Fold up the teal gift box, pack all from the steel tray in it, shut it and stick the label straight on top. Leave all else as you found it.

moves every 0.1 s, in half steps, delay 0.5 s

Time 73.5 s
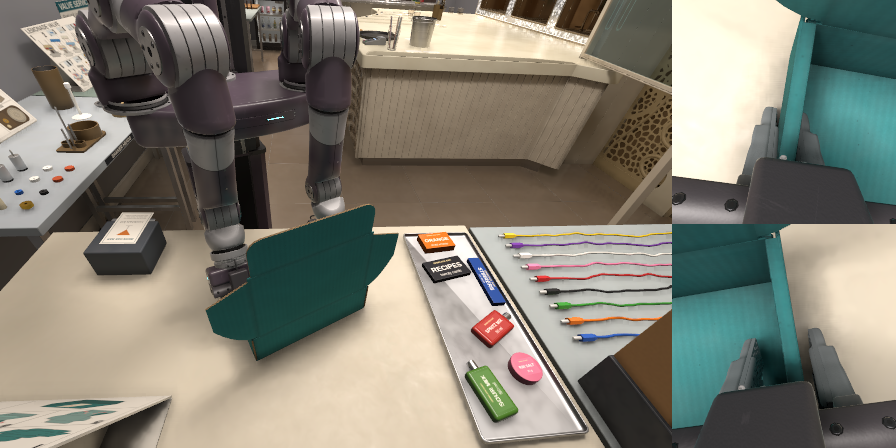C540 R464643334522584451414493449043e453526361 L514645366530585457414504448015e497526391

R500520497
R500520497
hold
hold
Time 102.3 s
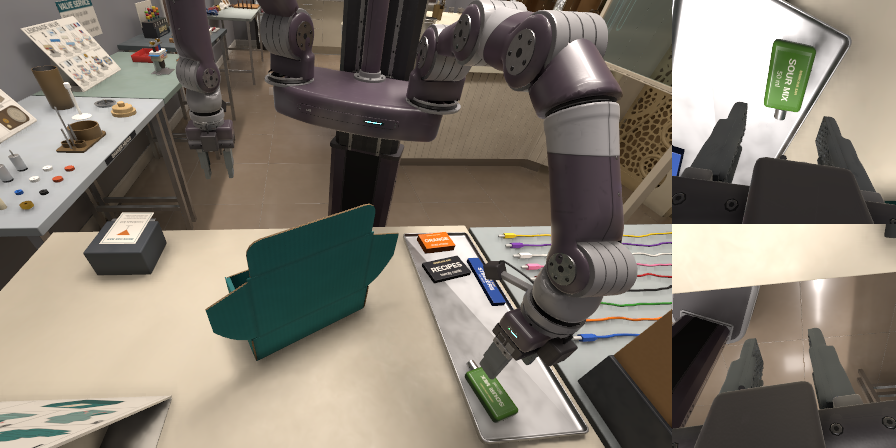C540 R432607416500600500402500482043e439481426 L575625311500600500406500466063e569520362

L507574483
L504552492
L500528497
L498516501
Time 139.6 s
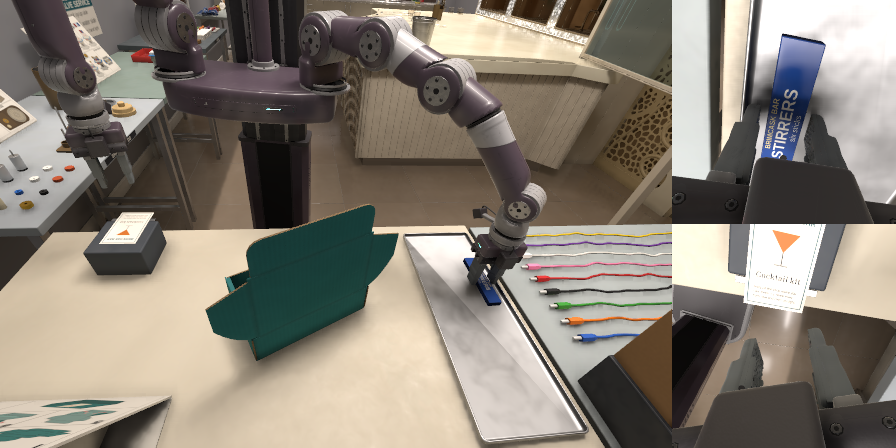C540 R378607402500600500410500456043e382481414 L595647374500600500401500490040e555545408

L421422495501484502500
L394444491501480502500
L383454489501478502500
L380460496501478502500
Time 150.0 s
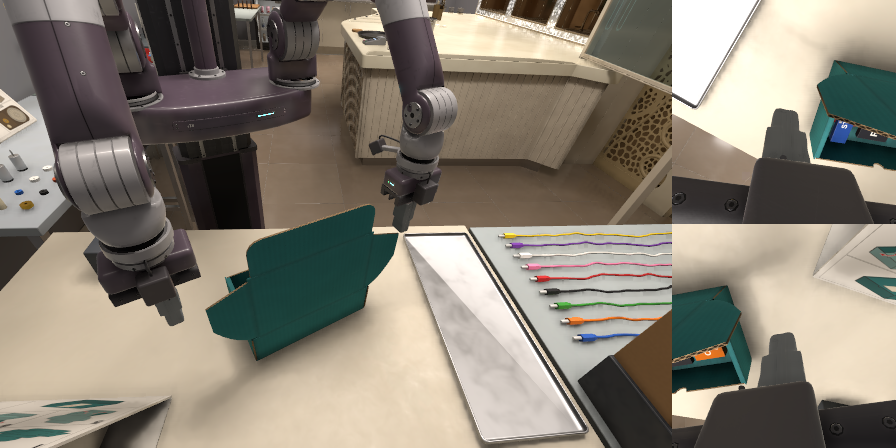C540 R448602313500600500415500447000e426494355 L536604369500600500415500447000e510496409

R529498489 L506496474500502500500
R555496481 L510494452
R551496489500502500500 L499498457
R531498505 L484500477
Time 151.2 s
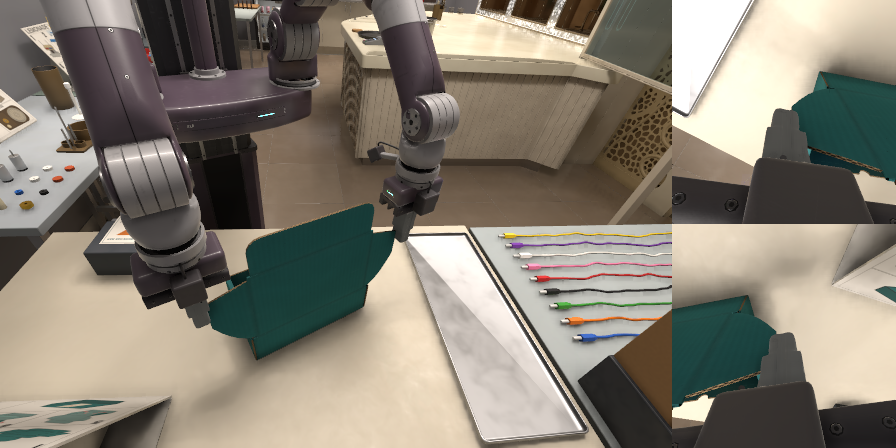C540 R457602312500600500414500448000e431497356 L535604361500600500415500448000e509499406

R506496540 L462496512
R510498539 L460498509
R516498537 L459498504
R521498537 L457498498
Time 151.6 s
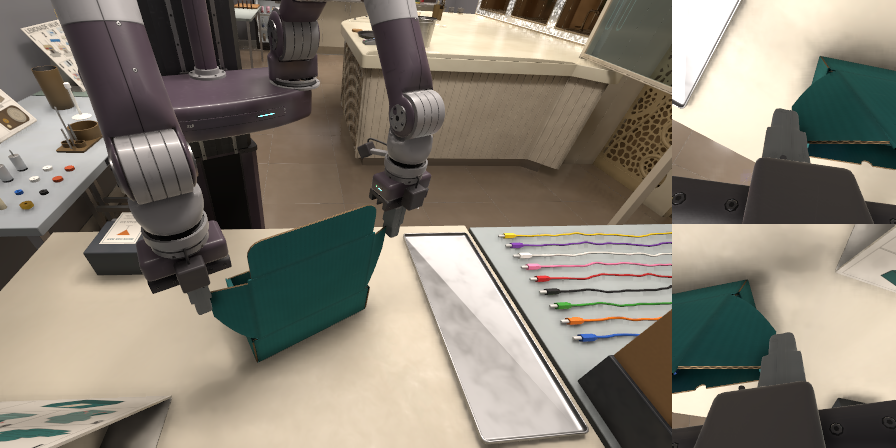C540 R456602319500600500414499448000e431494358 L530604365500600500415500448000e507496407

R526496533 L458498495
R529498531 L459498490
R530498525 L462498485
R530498518 L470498482
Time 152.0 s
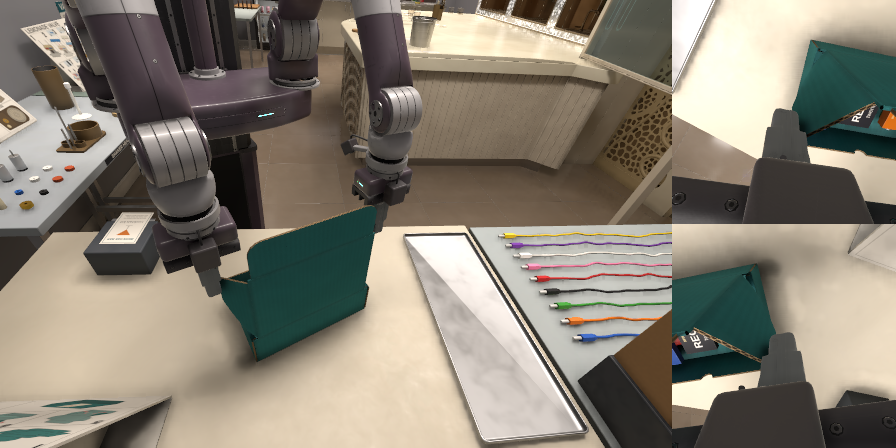C540 R457602326500600499414500448000e432491362 L523604367500600500415500448000e503493408

R531498513 L475498478
R526498506 L483498480
R494498499 L504498502
R463492492 L528498529
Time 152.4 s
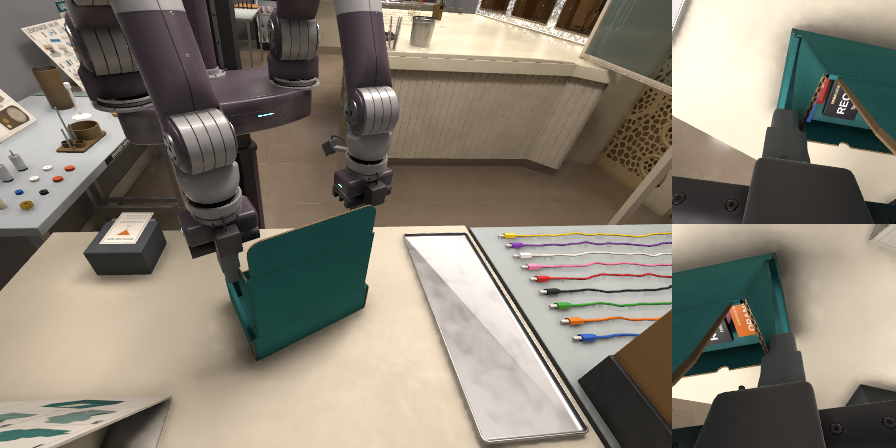C540 R463602332500600500414500448000e436490365 L515604365500600500415500448000e498492407

R452466480 L554502538500498500500
R459436473 L574502529500492500500
R484414484 L582490509500480500500
R510404500 L576476493500470500500
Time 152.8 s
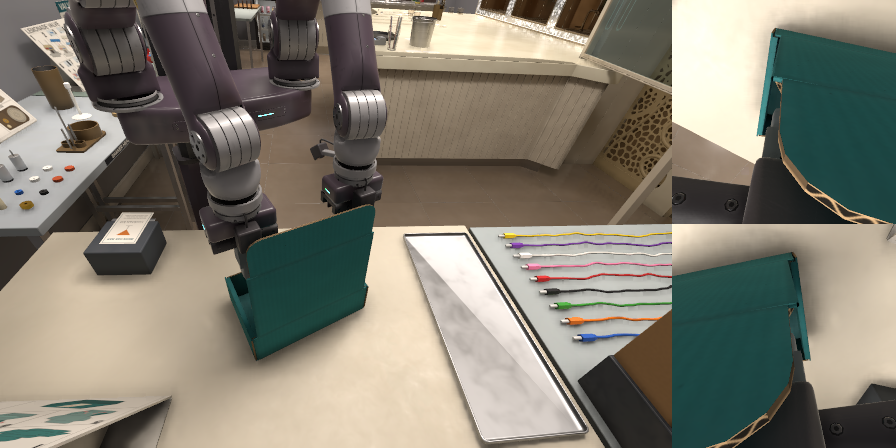C540 R469602335500600500414500448000e439491367 L510604361500600500415500448000e495493405

R526400509 L546480492499478498500
R534402510497500500500 L516492499
R555424505492500496500 L501496502500498497500
R579450501486498490500
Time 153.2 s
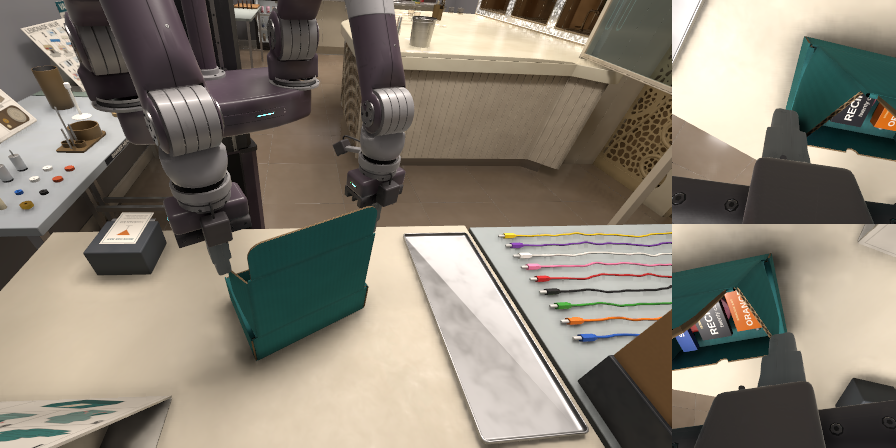C540 R460593330500600500414500448000e432486367 L522604367500600500417500444000e501493408

R597478498480498489500
R598494497479500488500
R563500500486500490500
R523498501
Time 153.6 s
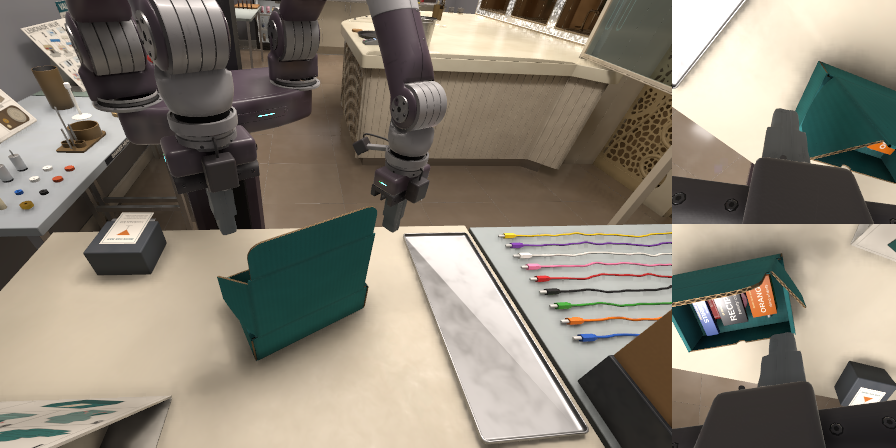C540 R467573332501600498414500448000e429476375 L531601365500600500425500434000e506494409

hold
hold
hold
hold
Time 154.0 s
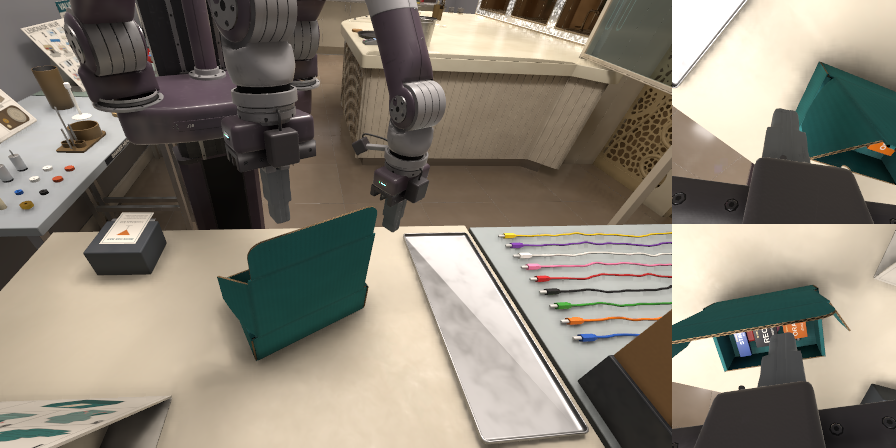C540 R486569331508599485415499448000e435477379 L531601365500600500425500434000e506494408

R497498502
hold
L497496502
hold
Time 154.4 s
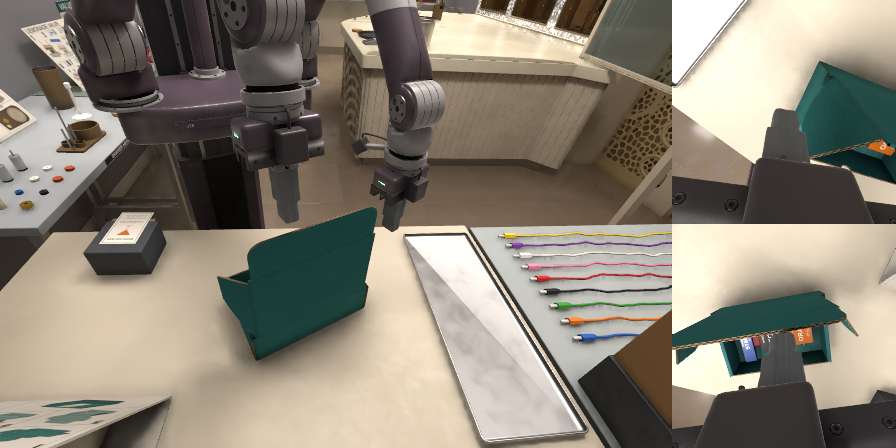C540 R487569331510598484415500448000e436478379 L530601365501600500425500434000e506494409

hold
R500498503
R503502498
R509510489
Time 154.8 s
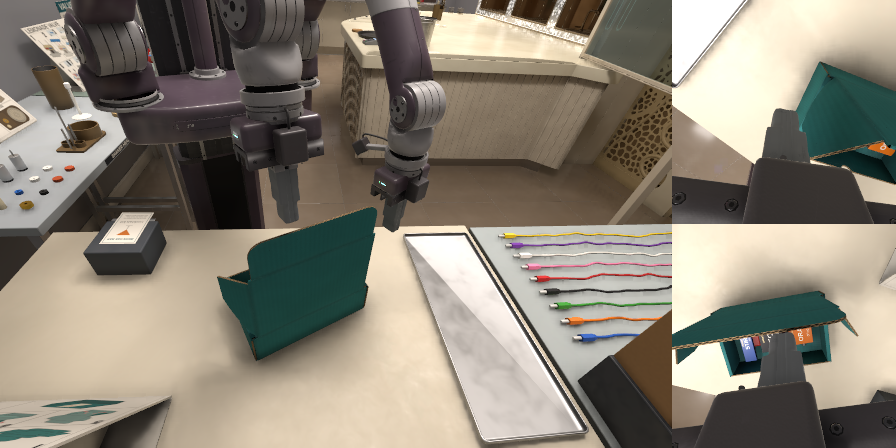C540 R487569332510598484415500448000e436477379 L531601365500600500425500434000e506494409

R509514489499502498500
R503514498
R496512505
R494512509
R495508506
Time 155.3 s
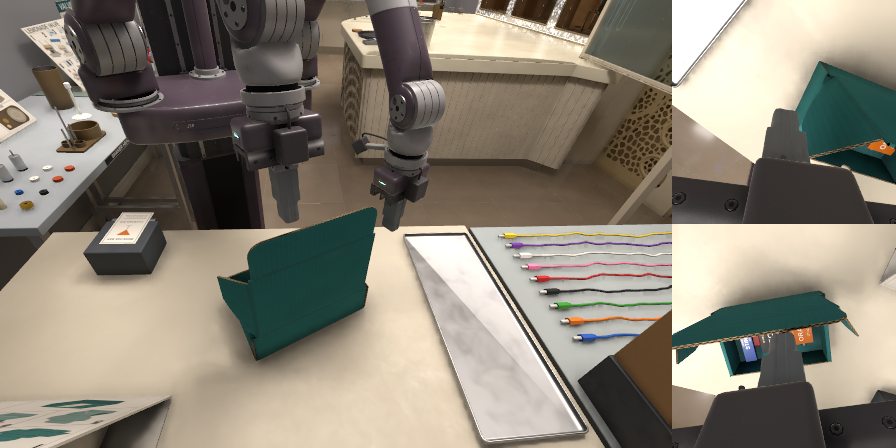C540 R488569331510598484415500448000e436478379 L530601365500600500425500434000e506494409

hold
R498502501
hold
hold
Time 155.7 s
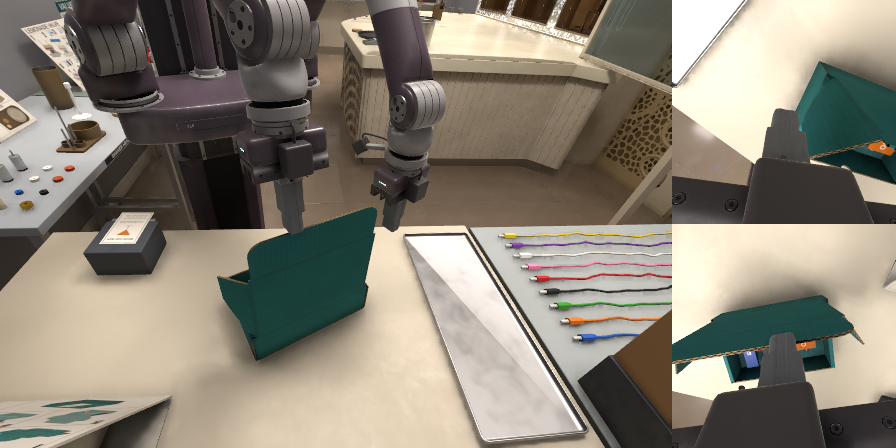C540 R489572330510598484414500448000e438480378 L531601365500600500425500434000e506494409

R492504510
R486506522
R480508534
R476512539
R476516539505500504500
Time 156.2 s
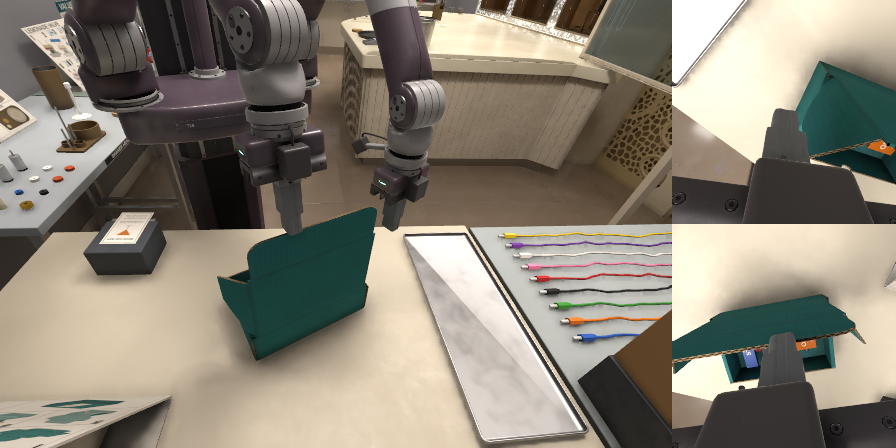C540 R489573331510598483414500448000e438480378 L530601365500600500425500434000e506494409

R476520539509500506500
R474528540513498508500 L500500500
R474538540514498510500
R476548539515500511500
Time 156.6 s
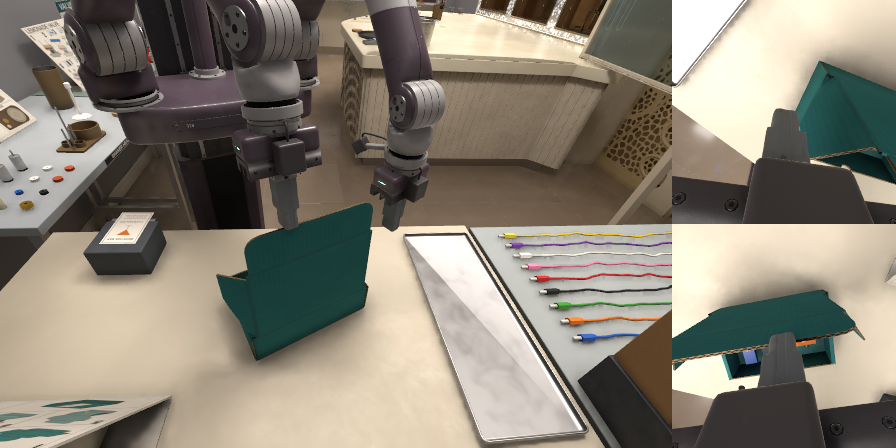C540 R486574334511598483414501448000e436478380 L530601365500600500425500434000e506494409

R480554531514500510500
R486552522513500508500
R489546515512500506500
R491544511508500504500
